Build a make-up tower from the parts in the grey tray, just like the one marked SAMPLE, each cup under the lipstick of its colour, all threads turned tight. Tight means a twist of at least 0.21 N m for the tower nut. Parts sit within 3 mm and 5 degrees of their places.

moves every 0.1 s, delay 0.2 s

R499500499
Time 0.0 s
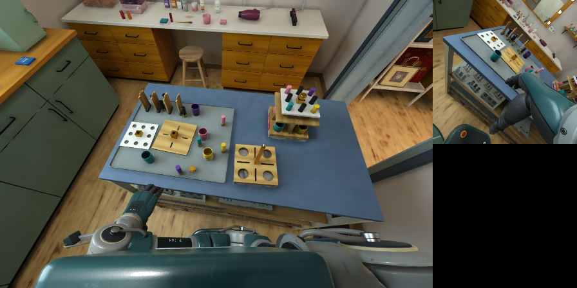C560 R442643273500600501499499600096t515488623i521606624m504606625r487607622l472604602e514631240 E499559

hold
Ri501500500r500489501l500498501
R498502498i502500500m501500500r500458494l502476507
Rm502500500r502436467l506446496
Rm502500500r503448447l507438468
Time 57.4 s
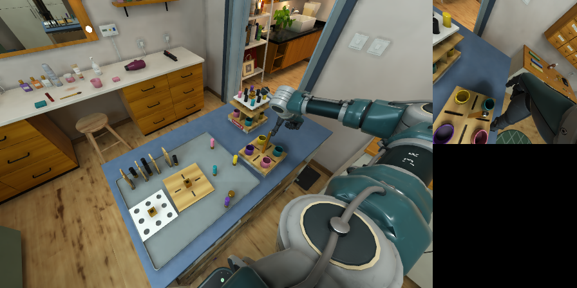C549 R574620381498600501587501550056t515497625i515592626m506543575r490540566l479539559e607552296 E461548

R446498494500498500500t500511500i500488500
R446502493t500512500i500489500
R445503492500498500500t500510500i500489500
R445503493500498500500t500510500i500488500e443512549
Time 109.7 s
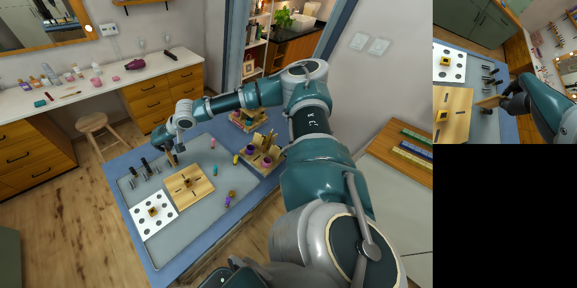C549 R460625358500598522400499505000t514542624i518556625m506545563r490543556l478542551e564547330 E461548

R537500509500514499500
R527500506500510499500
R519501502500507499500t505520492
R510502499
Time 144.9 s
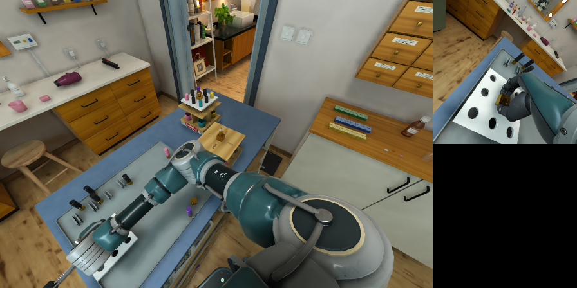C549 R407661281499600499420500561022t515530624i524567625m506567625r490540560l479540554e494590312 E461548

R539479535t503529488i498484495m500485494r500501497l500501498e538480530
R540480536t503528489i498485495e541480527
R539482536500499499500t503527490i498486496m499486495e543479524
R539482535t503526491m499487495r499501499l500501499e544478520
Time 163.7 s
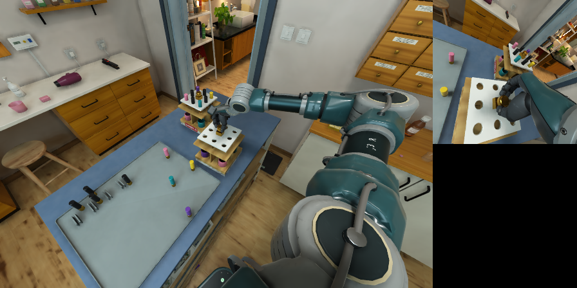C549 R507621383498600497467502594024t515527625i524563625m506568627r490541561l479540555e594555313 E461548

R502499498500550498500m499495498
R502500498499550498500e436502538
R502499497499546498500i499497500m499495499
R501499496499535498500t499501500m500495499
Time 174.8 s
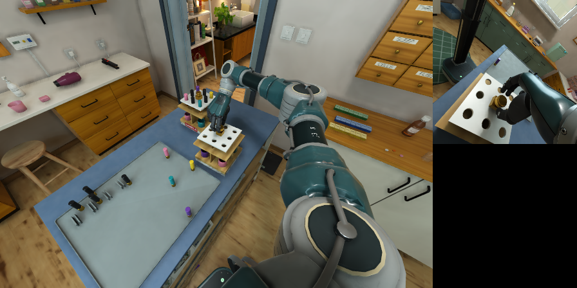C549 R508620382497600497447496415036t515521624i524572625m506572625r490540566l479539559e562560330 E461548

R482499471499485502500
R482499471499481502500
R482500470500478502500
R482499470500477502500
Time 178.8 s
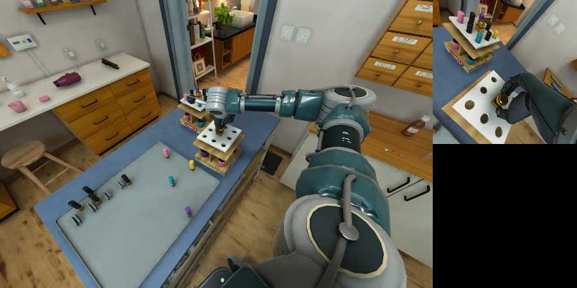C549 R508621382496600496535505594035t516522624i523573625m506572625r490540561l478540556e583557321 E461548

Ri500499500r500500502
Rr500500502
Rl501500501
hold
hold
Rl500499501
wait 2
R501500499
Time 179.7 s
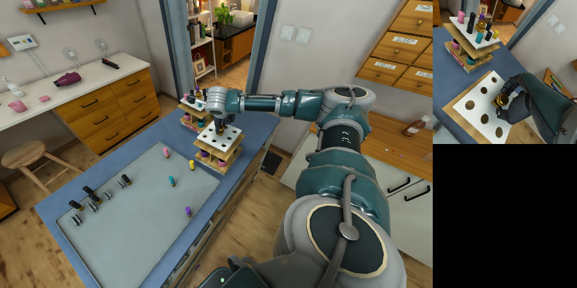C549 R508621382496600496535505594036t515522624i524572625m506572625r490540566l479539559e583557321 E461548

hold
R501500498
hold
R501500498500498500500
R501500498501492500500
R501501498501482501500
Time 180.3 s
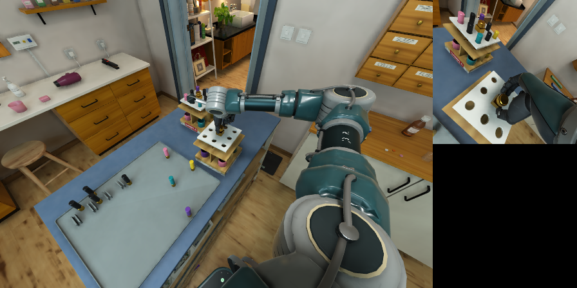C549 R508621382496600496534505594036t515522624i524572625m506572625r490540566l479539559e583557321 E461548

R502501497501465502500
R502501497501452502500
R502501497501451502500
R501501497501455503500
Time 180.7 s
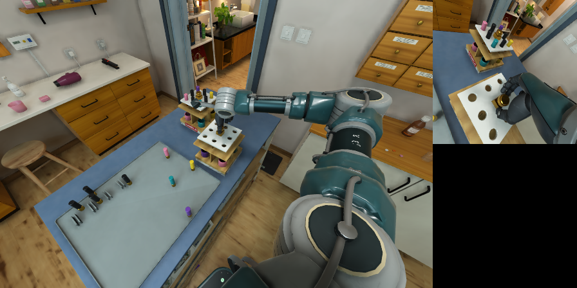C549 R508621382496600496489503599036t515522624i524572625m506572625r490540566l479539559e591556315 E461548

R500501498501459503500
R501500499501462503500
R501500498501464503500
R501499498501464503500
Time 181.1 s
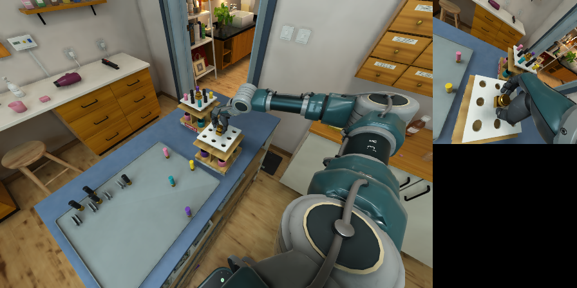C549 R507622382497600496435501576036t515522624i524572625m506572625r490540566l479539559e596555311 E461548

R501499497501464502500e466507528
R501499497502463502500
R498498496502459503500e454518533
R496499492501450503500e442524538
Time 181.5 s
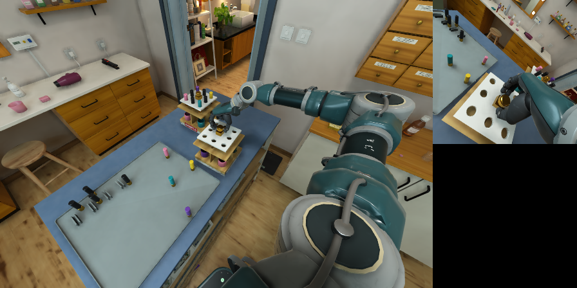C549 R508621383496600496406498534036t515522624i524572625m506572625r490540566l479539559e593556313 E461548

R493500487501443504500e428525544
R489498484502438504500e416520545
R486496481502440504500t500503500i500497500m500497500
R484495478501452503500t500504500i500496500m500496500
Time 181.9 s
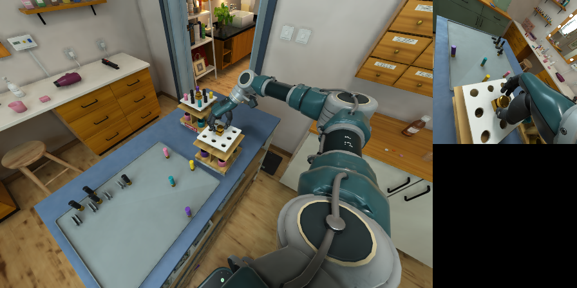C549 R508622382495600496407494463036t515522624i524572625m506572625r490540566l479539559e580561322 E461548

R483495476500468502500i500496500m500496500
R485497476500488500500t500503500i500496500m500496500
R486498478500507499500t500503500i500496500m500496500
R489500481499528499500t500503500
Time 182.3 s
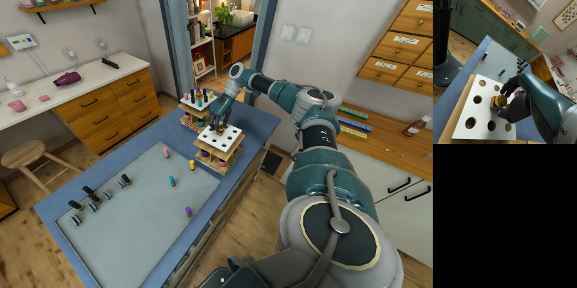C549 R508621383495600495425493435028t515525624i524568625m506568625r490540566l479539559e571562326 E461548

R491501485499542498500i500499500m500499500e506501497
R494501489499549498500t501511497i499496499m500496498r500500498l500501498e510497495
R497500493499550498500t502517495i499493498m500492497r500500497l501500497
R499500496499547498500t502518495i499493498l501501497
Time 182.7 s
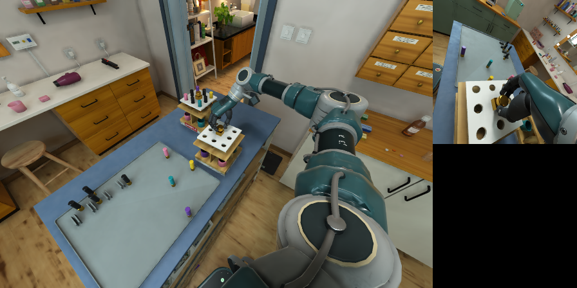C549 R508621383496600496400496496023t514527624i523564625m506566625r490540565l478539558e585559319 E461548

R499500497499544498500t503519495i499492498m500489496r500500497l501501498
R499500498500541499500t504518495i499493498r500500497l501500498
R500500497500538499500l500500498
R500501497499536498500t504517495i499495498r500500497l500500498
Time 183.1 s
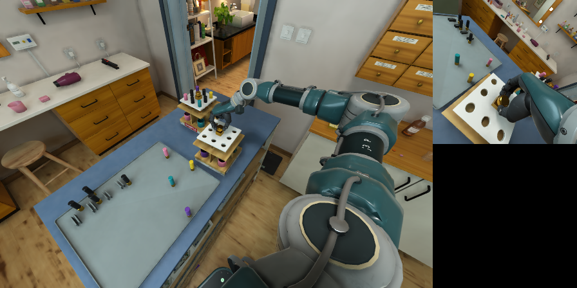C549 R507621383495600496416498554021t514528624i523562625m506566625r490540561l479540555e595556311 E461548

R500501497499537497500t504515496i499496499m500492497l500500498
R501500497499538497500t504514496r500501497l500501498
R501500497500539498500t503513496l500501498
R501500498499543498500t502512497m499491497e460507532
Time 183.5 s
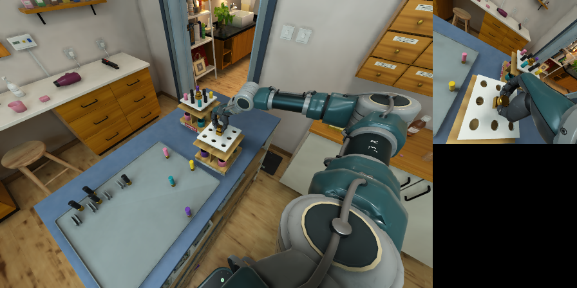C549 R507621382496600496448501585021t515529624i523563625m506566625r490540559l479540553e596556310 E461548

R500500498499549497500r499501499l500501499
R500499498499552497500
R501499498499553497500t501511497r499501499l500501499
R501499497498553497500i500496499r500501499
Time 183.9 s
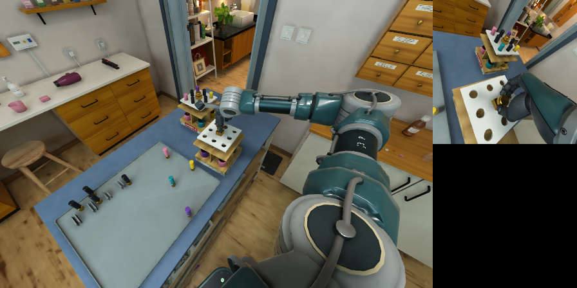C549 R507621383495600497521504598021t516529624i523564625m506566625r490542557l478542552e588557317 E461548

R499498495498552497500t500511497m500492498e427512535
R498498493498541497500t499511497m500493498r500501499e435508528
R497498492499526498500t499509498i499497499m500495498
R497498492500507499500t500504499i500499500m500497499
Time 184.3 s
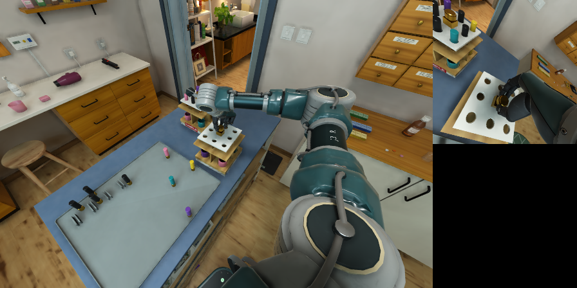C549 R508621382496600497577506563022t516528624i524563625m506566625r490543556l478542551e573559326 E461548

R498498493500490500500t501500500i500501500m500500499r500499500
R499499494500471501500t500499500i500501500m500501500
R499500496501456502500t500498500i500502500m500502500
R499501496501447502500t499498500i500502500m500503500
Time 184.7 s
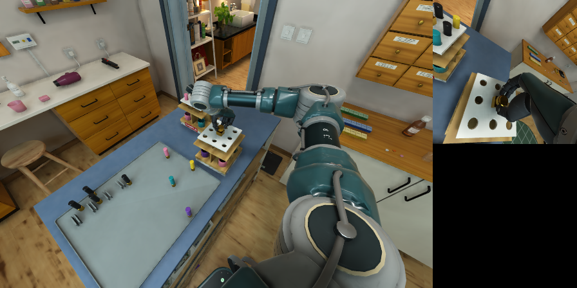C549 R508621382496600497570505572024t517526624i524565625m506566625r490542556l478542551e574559325 E461548

R500502497502445503500t499496500i500505500m500505500r500500501l500500501
R500502498502445503500t499496500i499505500r500498503l500499501
R500501498502446503500t499497500i499505500m500503500r500499506l501498505
R500500498502451503500i500502500l500499503
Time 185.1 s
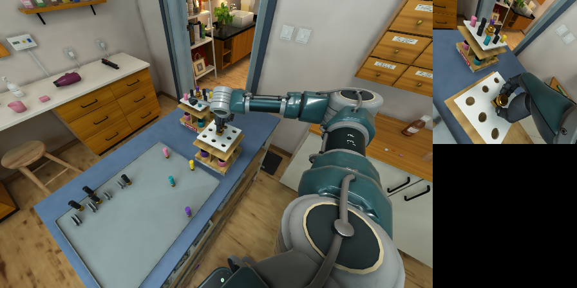C549 R507621382496600496502504600033t517523624i524570625m506571625r490541557l478542552e589557316 E461548

R501500498502456503500t499499500r500500503l501498505e491500508
R501500498502460503500r500500502l500499504
R501499499502462503500r500500502
R501500498502463503500r500500502
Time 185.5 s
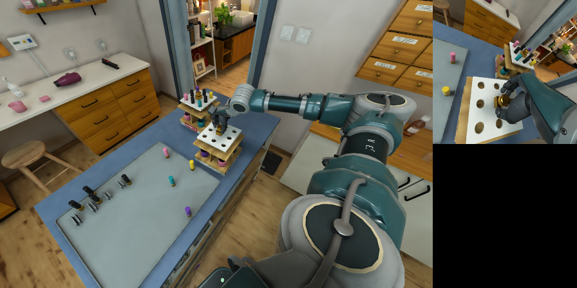C549 R507621382496600495437501577036t516521624i524572625m506572625r490540563l478539558e595555311 E461548

R501499498502464503500r500500502l501500501
R501499498502462503500r500500502l501500501
R499499496502460503500r500500502
R497499493501455503500
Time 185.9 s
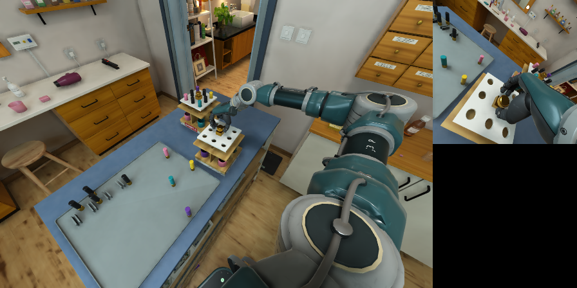C549 R508621383496600496409498541036t515521624i524572625m506572625r490540565l479539559e594556312 E461548

R495499491501449503500
R491498488502444503500
R488498483502441504500
R486496479502445504500t500505500i500495500m501495500
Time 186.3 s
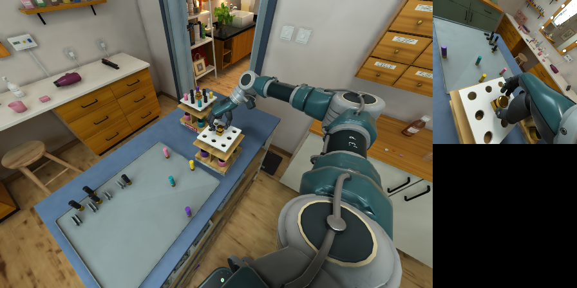C549 R507621383496600496406495467036t515521624i524572625m506572625r490540566l479539559e583561320 E461548

R484496476501456503500
R483496475501469501500i500495500m500495500
R483497475500480501500t499501500i500499500m499500500
Rt500507498i499498499m500498499r500500499l500500499
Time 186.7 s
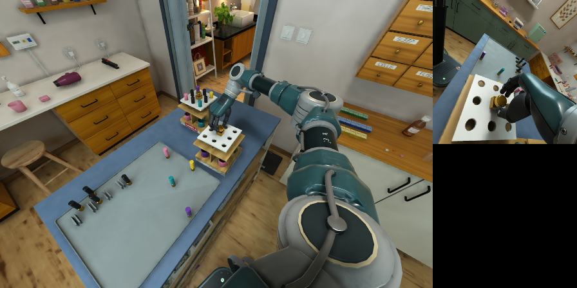C549 R508621383495600495427493432028t516525625i524568625m507568625r490540566l479539559e570563327 E461548

Rt501515496i499493498m500494498r500500497l500500497
R481498475501489501500t502520494i499490498m500490497
Rt501517496i499492499m500493498r500500497
Rt501518495i499493498m500493498r500500497l501501498
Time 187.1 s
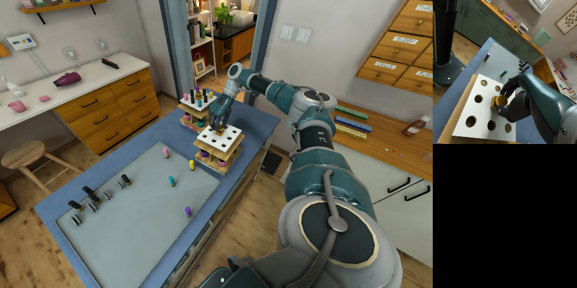C549 R508621383495600495429493430022t516528624i524564625m506565624r490540563l479539557e568564327 E461548

R482497476501493501500l501501498
R483498477500501501500r500500497l501501498
R485499479500515500500t501517495m499494498r500500497l500500498
R488500483499532499500e497503501
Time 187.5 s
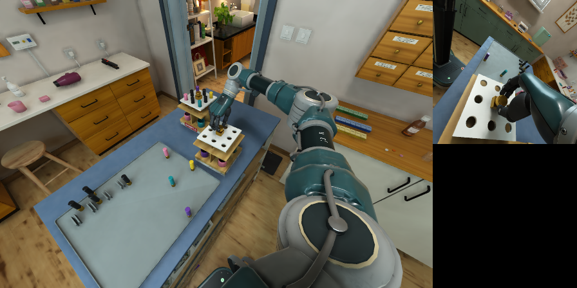C549 R508621383496600495424494435022t515528624i524564625m507565625r490540561l479540555e570563326 E461548

R492501486499544498500t502517495i499495499r500501497l500500498
R494501490499550497500
R497502493498550497500
R499502496498546498500r499501499l500501499
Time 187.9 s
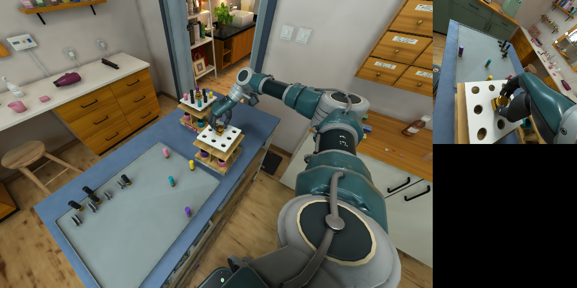C549 R507621383497600496400497491021t514528624i523563625m506565625r490541557l479540552e585560318 E461548

R499502497499543498500
R500501498499541497500t505516496i500497499r499501499
R500501498499539497500r500502499
R500502498499537497500t505515496
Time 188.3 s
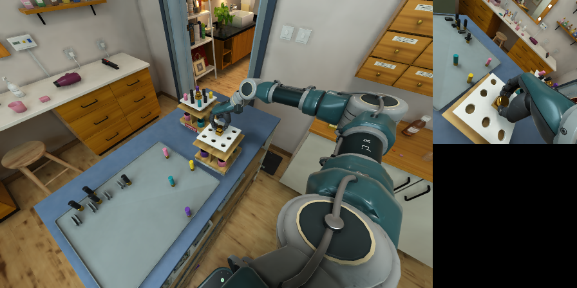C549 R507621383497600494418500557021t514528624i523563625m505565625r490542556l478541551e594557312 E461548

R500502497499538497500t504514496m500494498
R501501498499539497500t504513496i499498499e470505525
R501501498500542497500
R501500498499546496500t503513496i499496499m500492497
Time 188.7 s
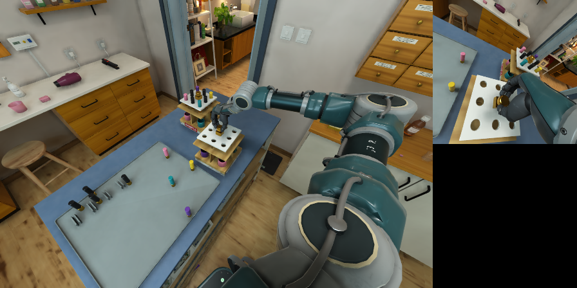C549 R507621382496600493452504588021t515529624i524563624m505566625r490543556l478541551e594556312 E461548

R501500499499551496500t502516495i499494498m500491496
R501500499499553496500
R501499498499550496500
R501499497499538497500
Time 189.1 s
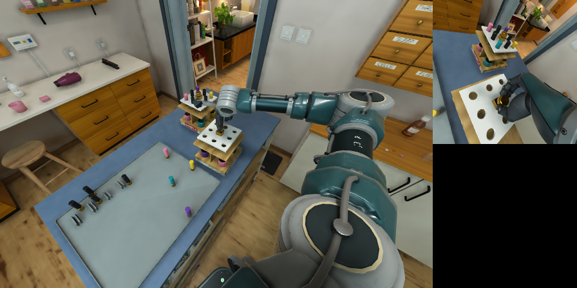C549 R507621383495600494519507598020t516530623i523564624m505566624r490543556l478541551e586558319 E461548

R501499496499522498500t500510497i499496499m500494498
R501499496500502499500t500503500i500499500m500499500
R501499497500483500500t500499500i500501500m500501500
R501500496501465502500t500499500i500501500m500502500
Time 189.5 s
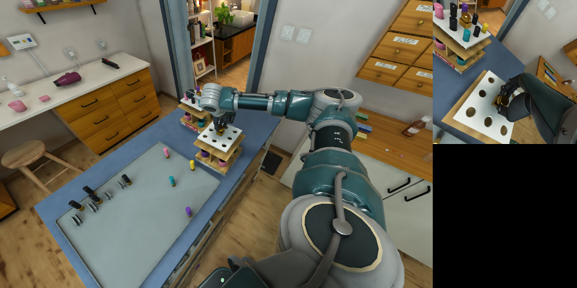C549 R508621383495600494548507587022t517529624i523564624m505567625r490543556l478541551e579560323 E461548

R501501496501453503500t499498500i500502500m500502500e507499496
R501501497501448503500t499498500i500502500m500502500e505498497
R500501498502448503500t499496500i500502500m500503500
R500501498502453504500t500497500m500503500
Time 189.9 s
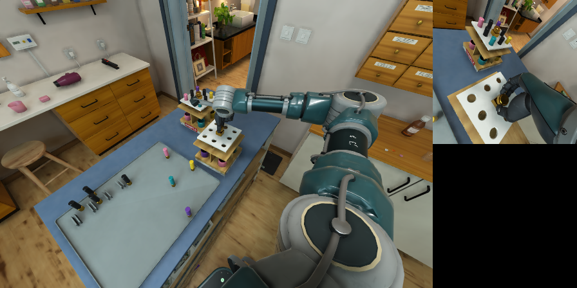C549 R507621382497600493494507600027t517527624i524569625m505569625r490543556l478541551e590557316 E461548

R501500499502458504500i500501500
R502500499502460503500t499498500i500501500m501500500r500499502l500499504
R502500499502462503500t499498500i500502500m501500500r500498506l500499503
R501499498502463504500t499498500r500498504l501498506
